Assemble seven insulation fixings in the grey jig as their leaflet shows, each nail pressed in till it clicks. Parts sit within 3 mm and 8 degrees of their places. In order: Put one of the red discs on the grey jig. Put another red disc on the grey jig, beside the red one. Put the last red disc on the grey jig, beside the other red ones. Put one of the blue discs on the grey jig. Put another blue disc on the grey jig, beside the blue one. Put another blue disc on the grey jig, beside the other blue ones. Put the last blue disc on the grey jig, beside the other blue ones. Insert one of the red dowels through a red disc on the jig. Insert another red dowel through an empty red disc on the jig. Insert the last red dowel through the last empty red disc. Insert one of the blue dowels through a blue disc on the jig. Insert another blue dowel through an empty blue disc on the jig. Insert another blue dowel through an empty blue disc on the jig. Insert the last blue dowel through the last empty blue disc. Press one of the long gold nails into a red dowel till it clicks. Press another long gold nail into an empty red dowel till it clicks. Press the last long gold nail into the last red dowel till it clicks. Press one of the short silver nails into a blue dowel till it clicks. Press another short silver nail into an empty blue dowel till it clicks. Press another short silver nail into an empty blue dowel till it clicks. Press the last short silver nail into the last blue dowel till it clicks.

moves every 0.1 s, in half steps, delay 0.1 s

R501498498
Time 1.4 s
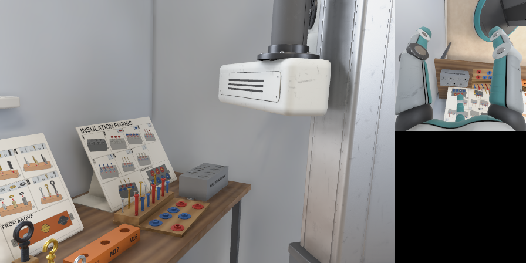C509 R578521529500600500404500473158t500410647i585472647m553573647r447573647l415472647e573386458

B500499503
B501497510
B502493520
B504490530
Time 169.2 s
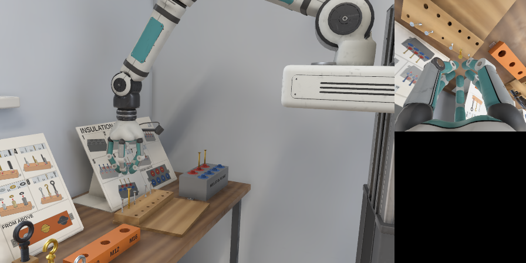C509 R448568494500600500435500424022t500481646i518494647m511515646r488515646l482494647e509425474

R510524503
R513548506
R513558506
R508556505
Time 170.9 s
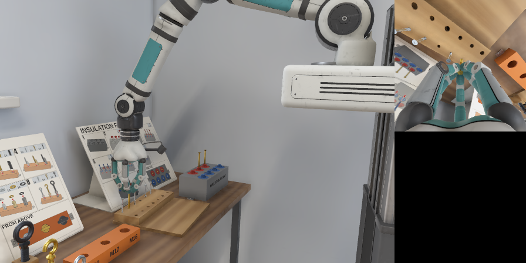C509 R451583495500600500435500424010t500488647i512496647m508510647r492511647l488496647e505435476

R503494501t500512492i483506488m490486488r510487489l517506488
R503482501t500511493i485505490l516505489
R503466501t500510493i485505489m491487489r509488490l516505488
R503452501t500510493i485506489m490487489l517505488
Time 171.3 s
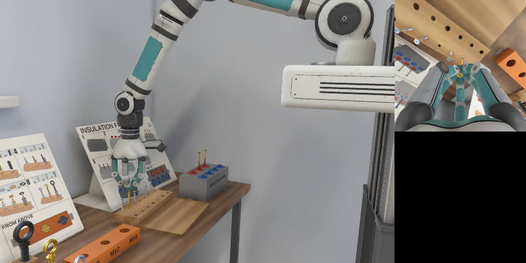C509 R451579495499600500435500424001t500492644i507497644m505506644r495507643l492498644e506432476

R503436501r508487490
R503420503m490486488
R519426521
R540448549
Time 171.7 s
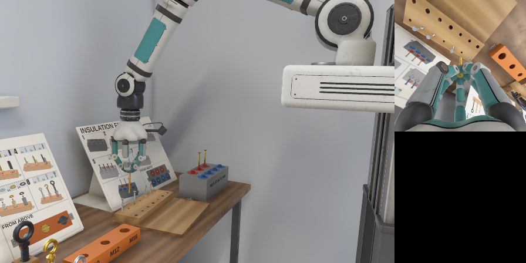C509 R452564497499600500435500424001t500492644i507497644m505506644r495507643l492498644e511421475

R557472570499502498500
R565490580
R566498582500502500500
R566498582500502500500
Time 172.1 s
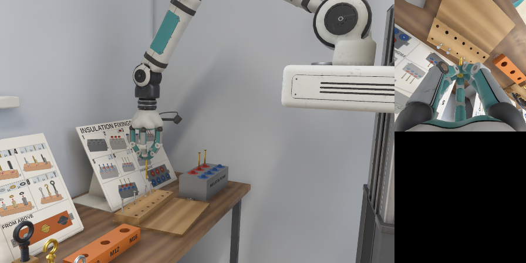C509 R463561511500600500434500425001t500492644i507497644m505506644r495507643l492498644e517417481

R566498582
R568498581502502499500
R568498581502504499500
R566498582
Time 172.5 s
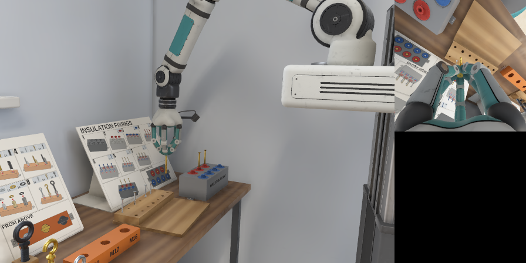C509 R479561532500600500432500426001t500492644i507497644m505506644r495507643l492498644e526415494

R565500580500502500500
R564500578
R558498572
R549498561502502499500
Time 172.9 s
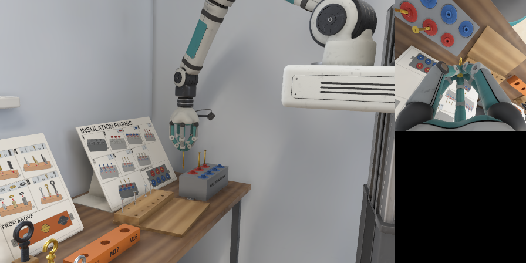C509 R493561549499600499432499427001t500492644i507497644m505506644r495507643l492498644e534417503

R537500546
R526504529i485507489m489486488l517506488
R515506516
R507502506
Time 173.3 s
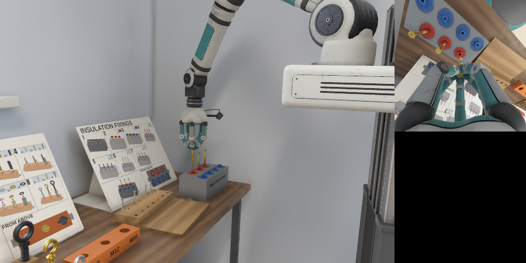C509 R499562556500600500431500428001t500492644i507497644m505506644r495507643l492498644e537418507

hold
hold
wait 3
R501498497
R500498496
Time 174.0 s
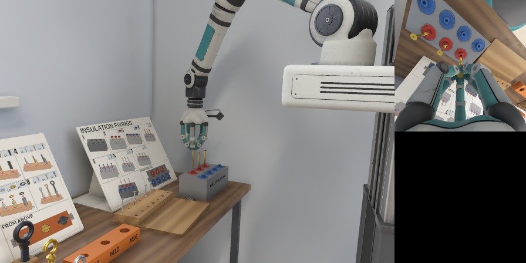C509 R499562557500600500431500428001t500492644i507498643m505507644r495507643l492498644e537418507

hold
hold
hold
R499504498
R499510498
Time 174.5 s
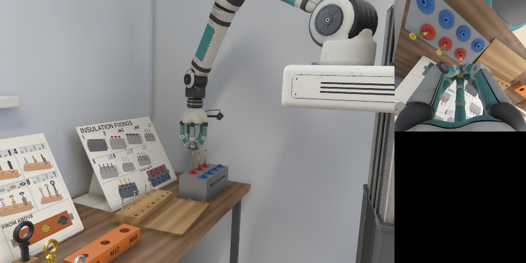C509 R499562556500600500431500428001t500492644i507498643m505507644r495507643l492498644e537419507

R501514497
R502514499
R502514499
R502514499
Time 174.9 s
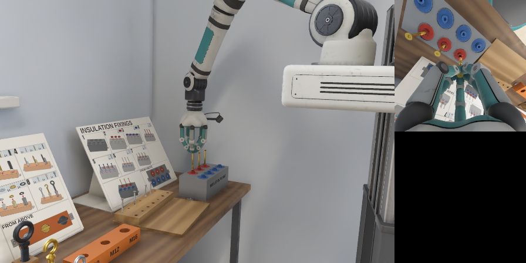C509 R498566556500600500431500428001t500492644i507498643m505507644r495507643l492498644e536421509

R502516499
R504516499t500509495i486508490
R503520497
R503520497
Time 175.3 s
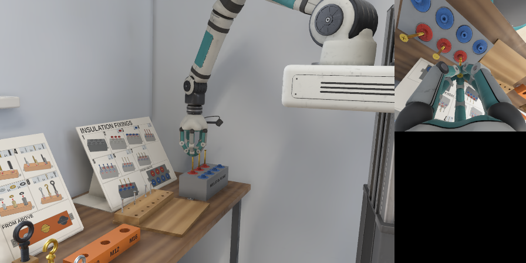C509 R499569556500600500431500428001t500492644i507498643m505507644r495507643l492498644e535423509

R503522497
R505528496
hold
Rt500510494i484505489r509487490l517505488
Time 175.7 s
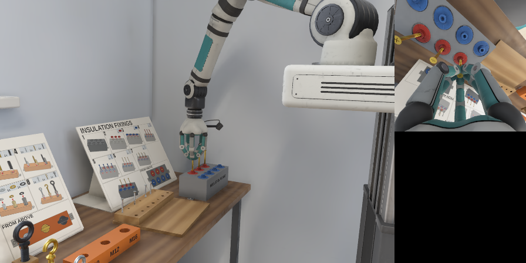C509 R498572556500600501431500428000t500493644i507498643m505507644r495507643l492498644e534425510

R505514496
hold
R505512496
R505506496
R503502497t500508495i488504492m492489491r507490492l513504491
R503502497t500503498i496501497m497496497r503497497l505501497
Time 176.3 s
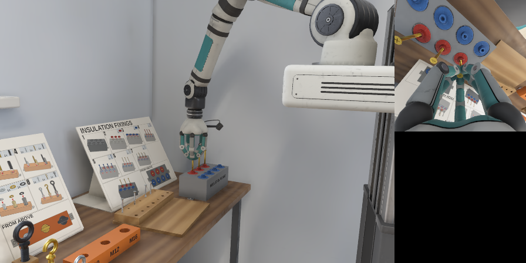C509 R499572556500600500431500428000t500492644i507498643m505507644r495507643l492498644e535425510

Rt500499500i501500500m500501500r499500500l499500500
hold
Rt500499500m500501500r499500500
Ri501500500m501501500r500501500l500500499
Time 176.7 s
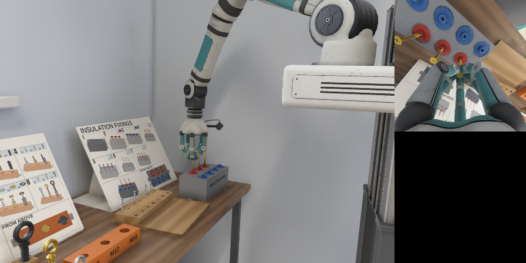C509 R499572556500600500431500428003t500491644i508497644m505508644r494508644l490497645e535425510

Rt500497500i503499500m502502500r499503500l498499500
Rt500492501i508498501m504506501r497506501l493498501
Rt500490501i509497502m504506502r496507502l490497502
Rt500493502l493498502
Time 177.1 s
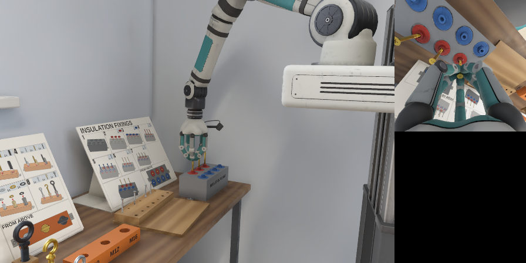C509 R499572556500600500431500428012t500486645i513496644m508511644r492512644l487496645e534425510

R501494497t500498501i503499502m501502501r499501502l498499501
R501474497m500501501
R495456493m501500501r500499501
R472452478500496500500
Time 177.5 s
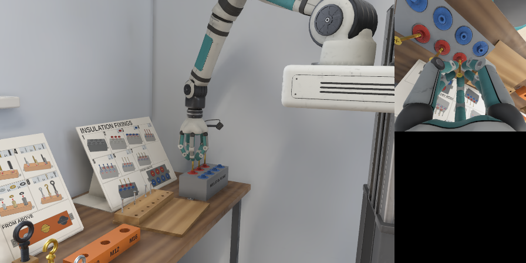C509 R499569556500600500431500428020t500482646i518495646m510514646r490515646l483495646e535422509

R448458460500492500500
R432476447500490500500
R423492439500488500500
R421498438500488500500
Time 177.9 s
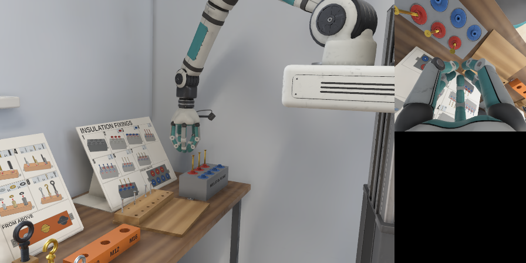C509 R489562549500600500435500424020t500482646i517495646m511514647r490514647l483495646e531419503

R421498438498488501500
R421498438498488501500
R424504441500488500500
R439524453500490500500
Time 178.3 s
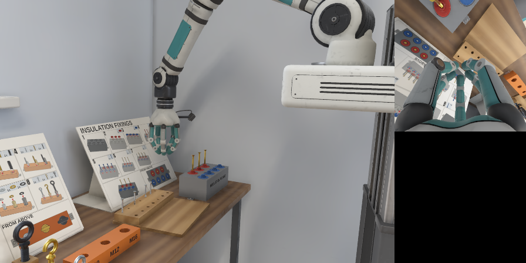C509 R469562533500600500443500418020t500482646i517495646m511514647r490514647l483495646e520422493

R460544468499492503500
R481548484499494503500
R496538495
R502520499
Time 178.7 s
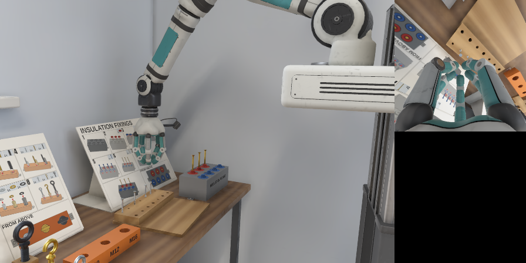C509 R461571527500600500448500415020t500482646i517495646m511514647r490515647l483495646e515430492

R503504501
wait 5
R503498501
hold
hold
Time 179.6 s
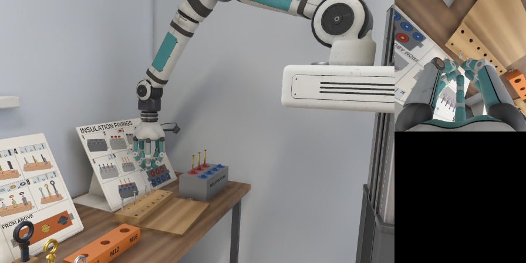C509 R461573528500600500448500415020t500482646i517495646m511514647r490515647l483495646e515431493

hold
R507524502
R511548502
R511560502
R507554502
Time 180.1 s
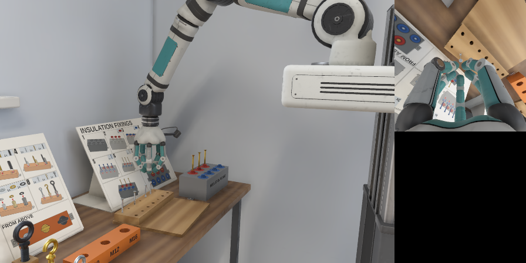C509 R462580528500600500448500415020t500482646i517495646m511514647r490514647l483495646e513437494

R506540500
R504524500
hold
hold
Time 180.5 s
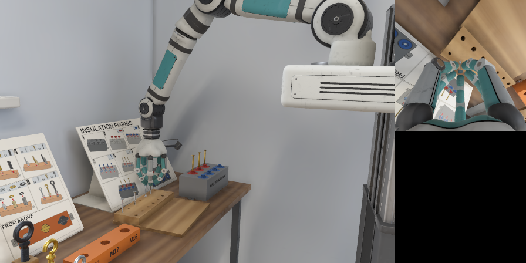C509 R463588528500600500448500415020t500482646i517495646m511514647r490514647l483495646e512442495

R502498499i499500500m498498500r501499500
Rt500504501i496501500m496496500r503496500l504501501
hold
Rt500504500i495501500m496495500r503496500l504501500
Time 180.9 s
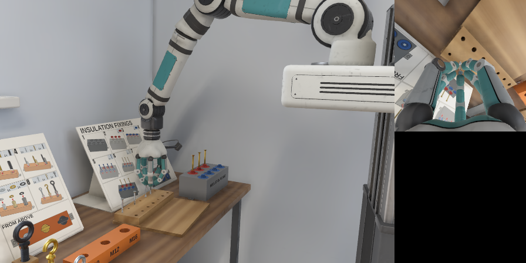C509 R463588528500600500448500415014t500484647i515495647m508512647r491512647l485495647e512442495

Rt500506500i495501500r503496500l506502500
Rt500502499i499500499m499498499r501498499l502501499
Rt500506497i493502496m495493495r505493496l508503496
Rt500501499i498501500m499499499r501498499l503501499
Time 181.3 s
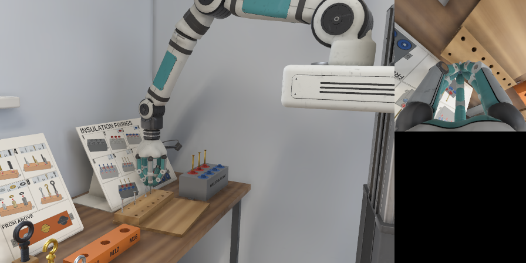C509 R463588528500600500448500415008t500488647i512496647m507509647r493510647l488496647e512442495

Rt500504498i495502498m496494497r504495497l506502497
Rt500510495i488504493m490488492r509489492l513504492
Rt500516491i480506486m486482485r513482485l521507485
hold
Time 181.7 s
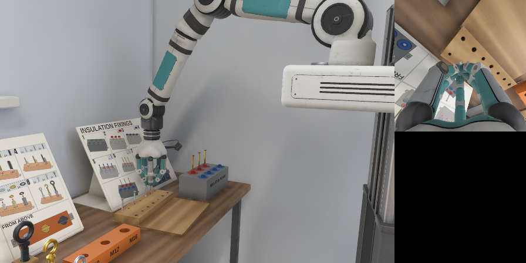C509 R463588528500600500448500415000t500491645i508497645m505506646r496506645l492497645e512442495

Rt500511493i485505490m489486488r509487489l517505489
R502490499t500510494i487504491m490487489r508488491l515504490
R502484499i488504492m491488490r508489492l514504491
R503486501t500509494i489504492m491489490r507490492
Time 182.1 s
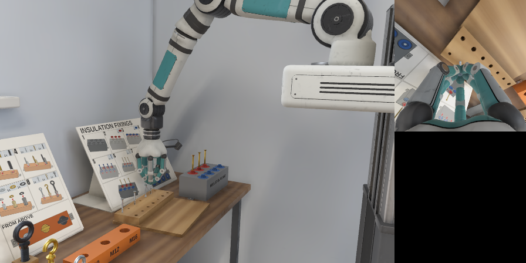C509 R463586528500600500448500415000t500492645i507498644m505505645r496506644l492498645e512441495

Rt500509495i489504493m492489491l513504492
Rt500508495i490503493m492490491r506491493l512503492
Ri490503494m492490492
R502498499i491503494r506491494
R502488499l512503493
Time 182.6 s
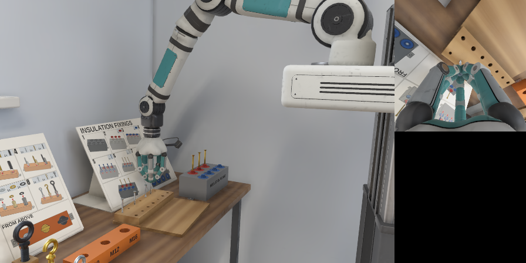C509 R463586528500600500448500415000t500491645i508498644m505505645r496506644l492498645e512440495

R502474499
R502458499
R502444499
R509426501t500507496m493491493r505492494l511503493
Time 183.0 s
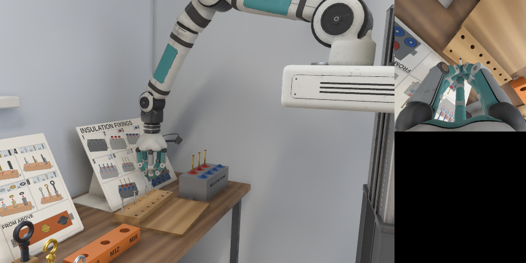C509 R463579528500600500448500415000t500492645i508498644m505505645r496506645l492498645e514433494

R524420501i492503495
R559444503500504500500
R589474504499510498500
R605492507499520498500
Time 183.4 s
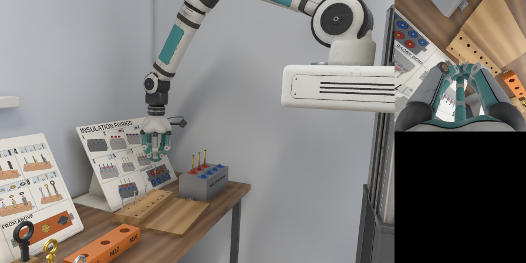C509 R472566529499600500446500416000t500491645i508498644m505505645r496506645l492498645e522420493

R608498508500528500500
R606500515500530500500
R601498528500532500500
R590498549499532498500
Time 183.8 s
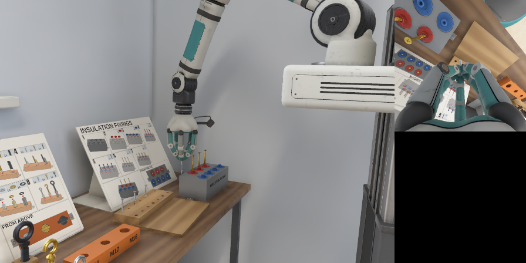C509 R494566532499600500430500429000t500491645i508498644m505505645r496506645l492498645e532413499

R576498569499532498500i493502496r504493495
R562500583500532500500
R552500591502532499500
R549498595501532497500
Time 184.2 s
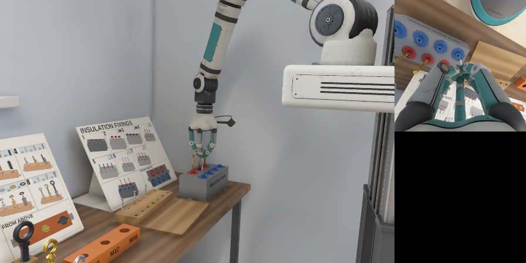C509 R510566547499600500414499449000t500491645i508497645m505505645r496506645l492498645e541415508

R548498593499530498500
R546498592500530500500
R544498588502528499500
R541498579502518499500
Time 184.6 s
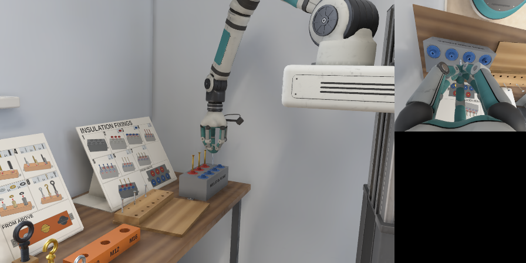C509 R520566568500600499405500470000t500491645i508497645m505505645r496506645l492498645e549421517

R533500563
R523504543
R514506527
R508504510
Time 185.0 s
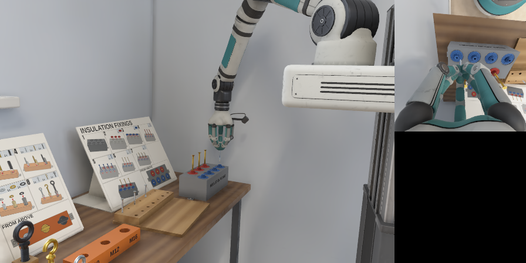C509 R526567581500600499403500475000t500491645i508497645m505505645r496506645l492498645e552426521

hold
R501498497
hold
hold
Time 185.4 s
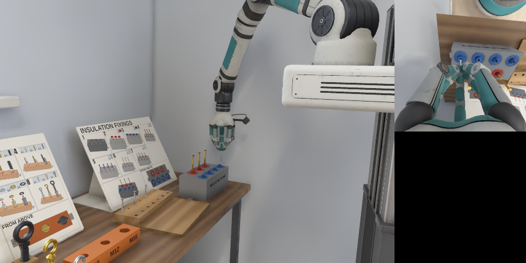C509 R527567582500600500403500475000t500491645i508497645m505505645r496506645l492498645e552426521

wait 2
R499498496
hold
R500496496m494492494
hold
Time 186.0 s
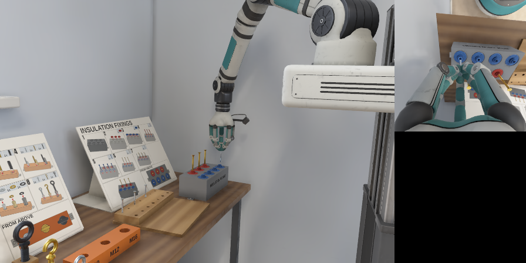C509 R527567582500600500403500475000t500491645i508497645m505505645r496506645l492498645e552427521

R501498497
hold
R497502499
R496508500
R497512499
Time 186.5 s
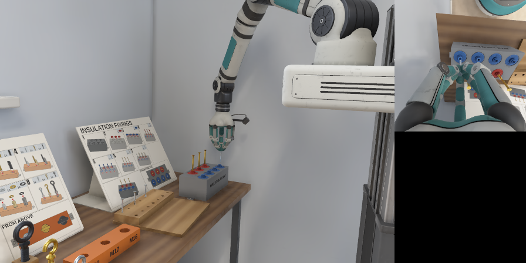C509 R526568582500600500403500475000t500491645i508497645m505505645r496506645l492498645e552427522

R499514498
R501514497
R501514497t500509494i491503494m492490492r505491494l513503491
R502514499t500513491i485505490m488485487r509486489l519505486
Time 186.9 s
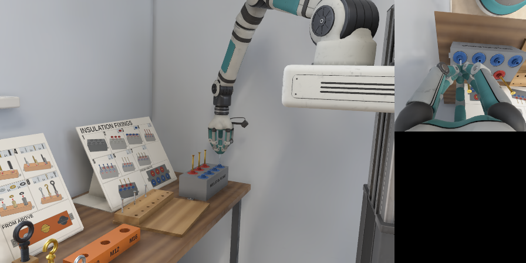C509 R526571582500600500403500475000t500491645i508497645m505505645r496506645l492498645e551429522

R503516497t500514490i484505489m488485486l520506485
R505520496m488484486r509485488
R503522497t500513491
R504524494
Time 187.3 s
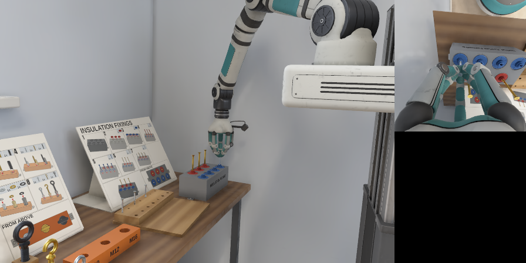C509 R526575582500600500403500475000t500492644i507498644m505505645r496506644l493498645e551433524

R504526494
R503516497
hold
hold
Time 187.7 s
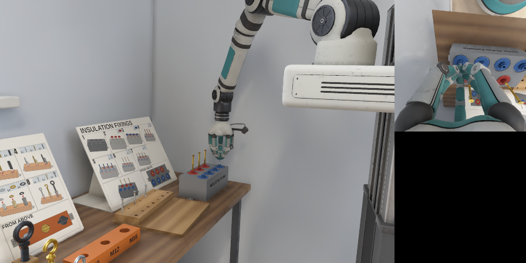C509 R526577582500600500403500475000t500492644i507498644m505505645r496505644l493498645e551434524

R502508495
R502502495t500510494i489504493m491488491r506489493l515505490
Rt500504498i496501498m497496497r502496498l505502497
Rt500499500i501500500m501500500r500501500l500499500
Rl500499500
Rt500499499m500501499r500500499l500499499
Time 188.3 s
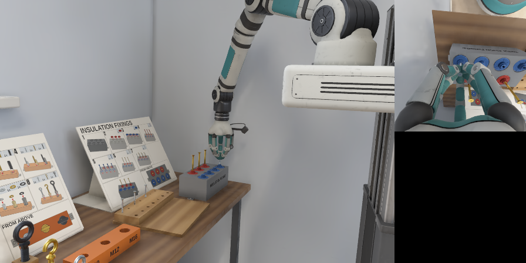C509 R526576582500600500403500475001t500491645i509497645m506506645r495507645l492497645e551434524

Ri501500499m500501499r500500499l499500499
Rt500497500i503499500m501502500r498502500l497500500
R503498497t500492501i509497501m504508501r494507501l491498501
Rt500490501i511497501m504509501r492509501l490497501
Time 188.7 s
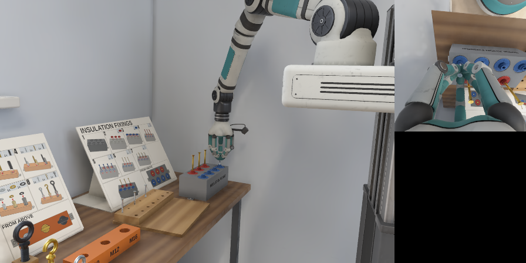C509 R526577582500600500403500475004t500489644i510497644m506508645r494508644l490497645e551434524

Rt500493502i508498502m503507501r494507502l492498501
R501494497t500499501i503499502m501502501r498502502l497499501
R501474497t500501501m500500501r500500501l500500501
R499450496
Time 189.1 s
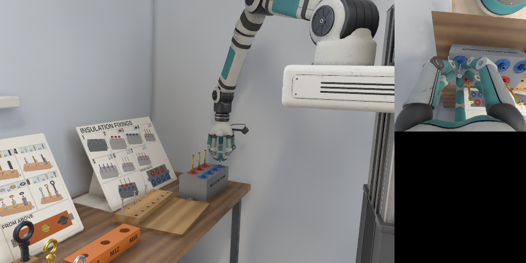C509 R527576582500600500403500475021t500481646i519494646m510515646r488515647l481494646e551432524

R486432486i499500500
R470430471i499500500
R448454449500498500500i498500500m501500500r501500500l501500500
R430482435500496500500i499500500
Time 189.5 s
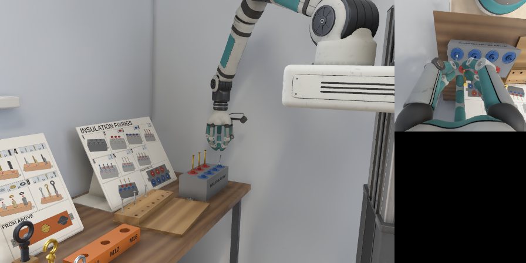C509 R522563578500600500403500475020t500482646i518494647m509514647r489514646l482495647e549421517

R423496429500496500500
R423498427500494500500
R423498427498494501500
R423498429498496501500
